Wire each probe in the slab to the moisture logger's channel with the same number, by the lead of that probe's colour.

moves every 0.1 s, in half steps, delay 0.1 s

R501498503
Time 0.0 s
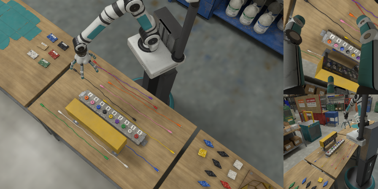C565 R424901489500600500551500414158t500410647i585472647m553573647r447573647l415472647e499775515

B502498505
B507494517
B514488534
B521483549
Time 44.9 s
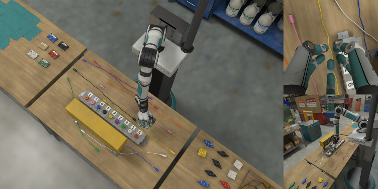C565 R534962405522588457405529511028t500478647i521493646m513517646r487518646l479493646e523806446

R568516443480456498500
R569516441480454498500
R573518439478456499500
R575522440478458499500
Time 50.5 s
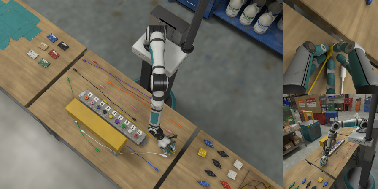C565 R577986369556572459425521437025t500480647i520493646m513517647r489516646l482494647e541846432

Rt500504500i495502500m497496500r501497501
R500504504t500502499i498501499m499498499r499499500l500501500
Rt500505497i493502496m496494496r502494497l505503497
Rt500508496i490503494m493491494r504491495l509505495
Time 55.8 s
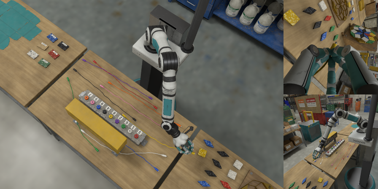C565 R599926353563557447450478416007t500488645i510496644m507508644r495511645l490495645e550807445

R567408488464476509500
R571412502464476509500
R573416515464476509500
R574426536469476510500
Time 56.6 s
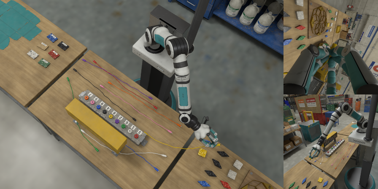C565 R629894359575542449487434426007t500488645i510496644m507508644r495511645l490495645e560793458

R549494603482472515500
R539502607481474517500
R529508609481474517500
R511514611484476516500
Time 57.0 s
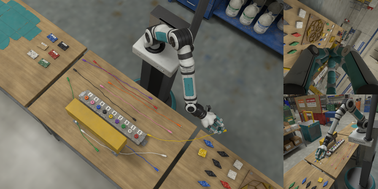C565 R640893381579544457508423436007t500488645i510496644m507508644r495511645l490495645e564786467

R490520608484478516500
R463524599485482517500
R439528587487486518500
R420530569489492519500
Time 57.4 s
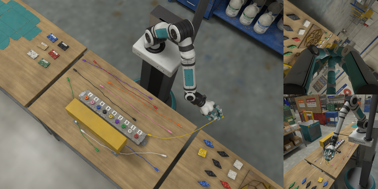C565 R639897403579549464527419449007t500488645i510496644m507508644r495511645l490495645e563780475

R408534550487496518500
R402536521487500518500
R399536494485504517500
R399532471483506518500
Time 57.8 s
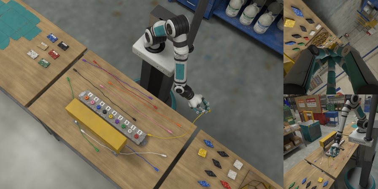C565 R620904414573556461540419458007t500488645i510496644m507508644r495511645l490495645e557777477

R400530460483508518500
R400528457483508518500
R398526461482508519500
R396522464482508519500
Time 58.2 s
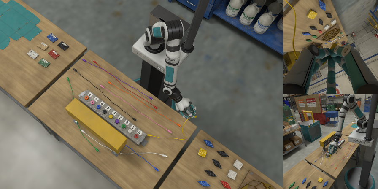C565 R599911406564559451548419466007t500488645i510496644m507508644r495511645l490495645e550779471

R395520469482510519500
R393518472482510522500
R393518477484508523500
R392518483485508521500
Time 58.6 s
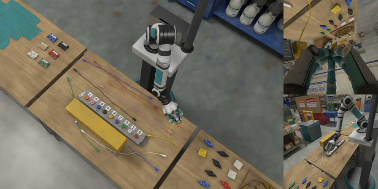C565 R576916398552560440558423473007t500488645i510496644m507508644r495511645l490495645e541781467

R391518487487510522500
R391516492489510523500
R390516498489510523500
R389516504490510524500
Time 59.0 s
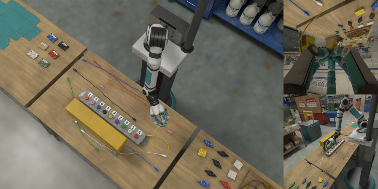C565 R552921394539561431568431477007t500488645i510496644m507508644r495511645l490495645e531784464

R390518510493510524500
R391518515494510522500
R392518518496512523500
R392518522496512523500
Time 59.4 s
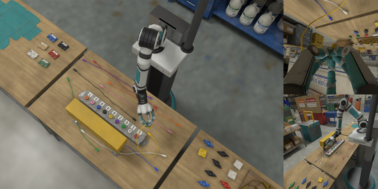C565 R529925396524562425577442476007t500488645i510496644m507508644r495511645l490495645e520786464

R394520531497510524500
R397520537500512523500
R400520544502512520500
R405522555503512518500
